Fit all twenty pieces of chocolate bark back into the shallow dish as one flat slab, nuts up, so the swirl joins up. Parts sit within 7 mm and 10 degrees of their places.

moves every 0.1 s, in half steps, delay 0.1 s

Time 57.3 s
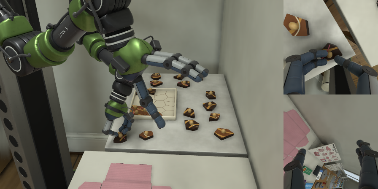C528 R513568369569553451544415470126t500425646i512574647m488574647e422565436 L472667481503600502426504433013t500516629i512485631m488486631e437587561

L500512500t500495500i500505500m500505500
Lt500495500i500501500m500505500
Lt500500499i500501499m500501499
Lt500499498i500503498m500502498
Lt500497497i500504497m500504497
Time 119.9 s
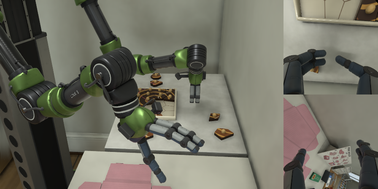C528 R514605370569553450544415470126t500425646i512574647m488574647e421603436 L556660525499600497513503599021t500519630i512481631m488481631e478613543

L577504421497488499500
L550510446497492499500
L529512470
L511510487
hold
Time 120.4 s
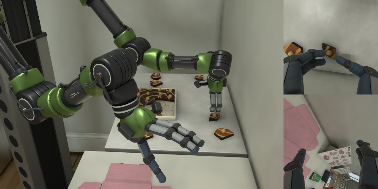C528 R514605369569553451544415470126t500425646i512574647m488574647e421603436 L568661512499600497506503600021t500519630i512481631m488481631e490603535

hold
hold
L499518503
L499536503500498500500t500496500i500505500m500504500
L498544504t500495500m500505500
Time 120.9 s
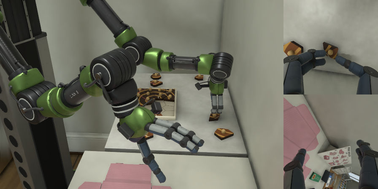C528 R513605370569553451544415470126t500425646i512574647m488574647e421603436 L569665512500600496506504600019t500519630i512482631m488482631e491602535

L499538503t500495500i500505500m500505500
L498522501t500495500i500505500m500505500
L498512501t500495500i500505500m500505500
Lt500495500i500501500m500505500
Lt500500499i500501499m500501499
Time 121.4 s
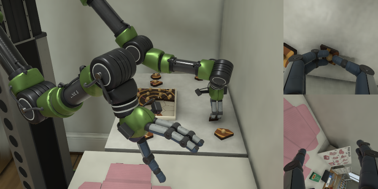C528 R513605370569553451544415470126t500425646i512574647m488574647e421603436 L569669512500600496505504600006t500511629i512488631m488489631e492601535

Lt500499499i500503498m500502498
Lt500497497i500505497m500503497
Lt500496498
hold
Lm500503499
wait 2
L497484502
L497470502
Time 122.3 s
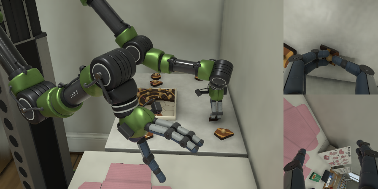C528 R513605370569553451544415470126t500425646i512574647m488574647e421603436 L569670512500600496505504600005t500511628i512488630m488489630e492601535

L495456503500504500500
L490454506500508500500
L473454518500524500500
L455456530500542500500
L433466548500564500500
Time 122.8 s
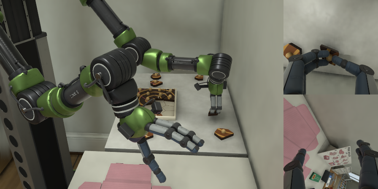C528 R514605370569553451544415470126t500425646i512574647m488574647e421603436 L567662513500600496513504599005t500511628i512488630m488489630e486606537

L415480560500582500500
L405492571502592499500
L401498573502596499500
L401500573502598499500
L400500571500598500500
